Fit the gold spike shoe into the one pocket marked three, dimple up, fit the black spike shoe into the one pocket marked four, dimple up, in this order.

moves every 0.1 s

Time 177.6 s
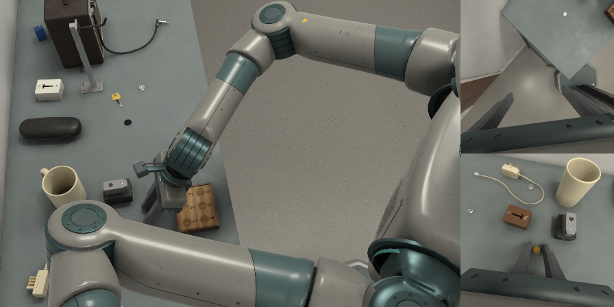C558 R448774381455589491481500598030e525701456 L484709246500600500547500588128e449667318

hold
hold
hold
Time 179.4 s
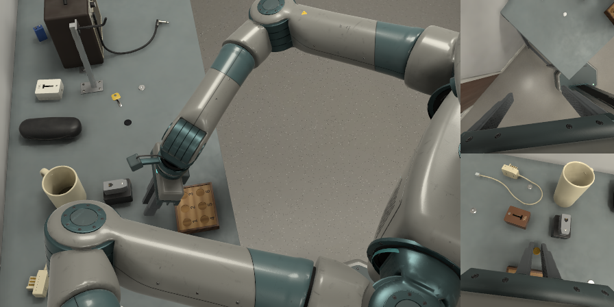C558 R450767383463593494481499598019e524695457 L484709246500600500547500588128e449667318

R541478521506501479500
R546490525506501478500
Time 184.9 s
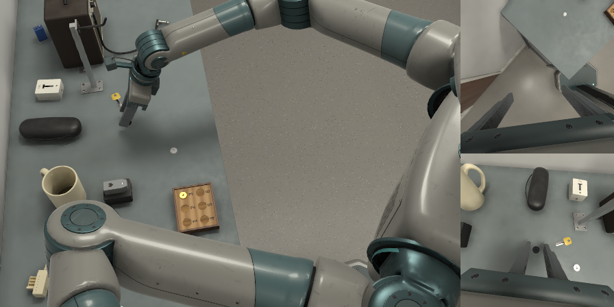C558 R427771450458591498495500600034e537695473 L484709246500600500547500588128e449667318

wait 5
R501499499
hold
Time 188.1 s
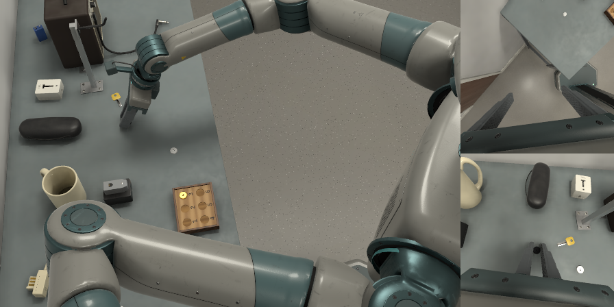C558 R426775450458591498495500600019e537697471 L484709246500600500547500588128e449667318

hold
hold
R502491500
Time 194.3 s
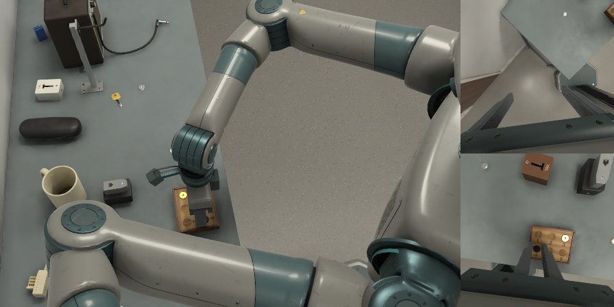C558 R480770377498600494485506599023e522693455 L484709246500600500547500588128e449667318

R518459503500500501513
R527452504
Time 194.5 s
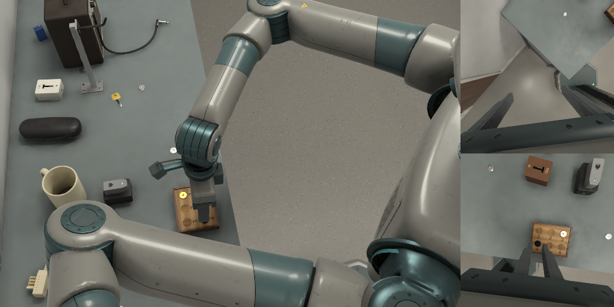C558 R482764377497600494485506599024e522689457 L484709246500600500547500588128e449667318

R531453505500500500526
R528462504
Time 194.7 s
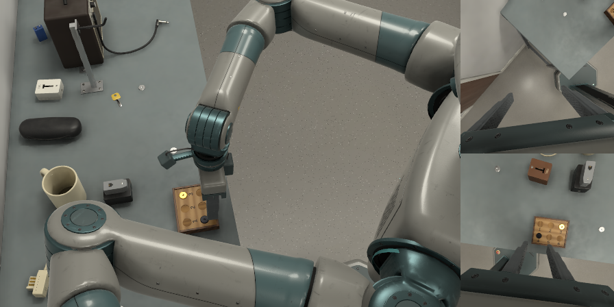C558 R488754378497600493485506599050e523685459 L484709246500600500547500588128e449667318

R522473504
R514485502
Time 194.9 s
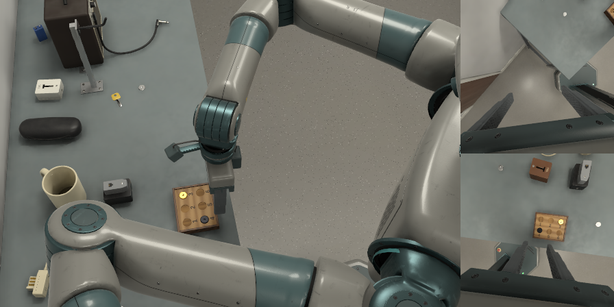C558 R490750378497600494485506599050e524682461 L484709246500600500547500588128e449667318

hold
hold
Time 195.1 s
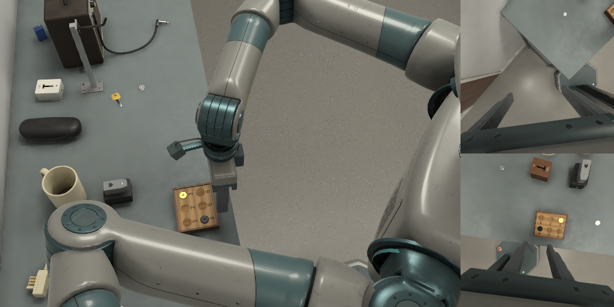C558 R492749378497600493485506599050e525681462 L484709246500600500547500588128e449667318

hold
hold
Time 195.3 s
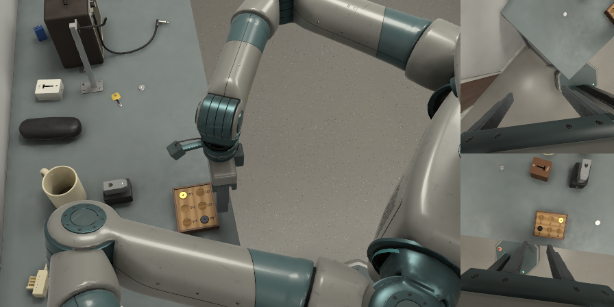C558 R492749378497600494485506599050e525681462 L484709246500600500547500588128e449667318

hold
hold
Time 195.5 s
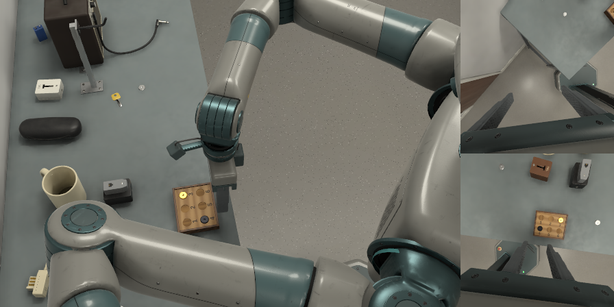C558 R492749378498600494485506599050e525681462 L484709246500600500547500588128e449667318

hold
hold
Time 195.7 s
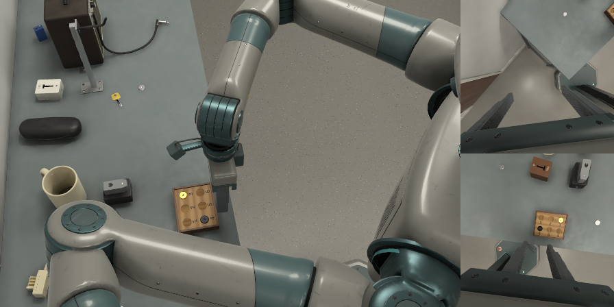C558 R492749378498600494485506599050e525681462 L484709246500600500547500588128e449667318

hold
hold
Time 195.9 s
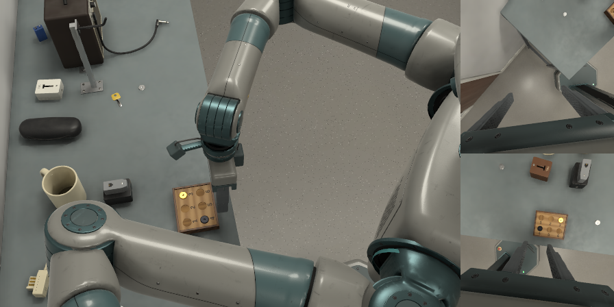C558 R492749378498600494485506599050e525681462 L484709246500600500547500588128e449667318

done
